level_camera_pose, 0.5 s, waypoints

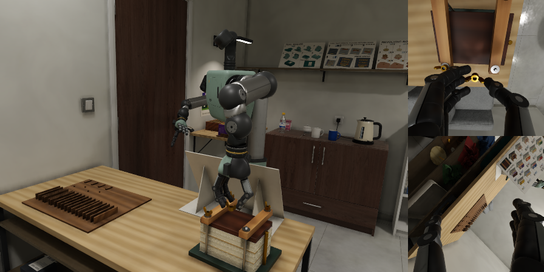R -149 391 1756, -7 56 -83, 51 -69 -51, 126, tips 0 -76 145, 23 74 147, 0 74 147, -23 74 147. L 97 365 794, -1 100 4, 80 3 -60, 34, tips 0 24 144, 23 -18 145, 0 -28 147, -23 -17 145. Base. Camera 592, 1 21 98, 100 -4 0
R463598689493556417551431449126t500500500i500500500m500500500r500500500 L524591449499600504580503440034t500500500i500500500m500500500r500500500 B500500500

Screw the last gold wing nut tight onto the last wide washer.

R462598689493556417551431449126i500499500 L534594439498600504585503448019t500493498i500499500m500513496
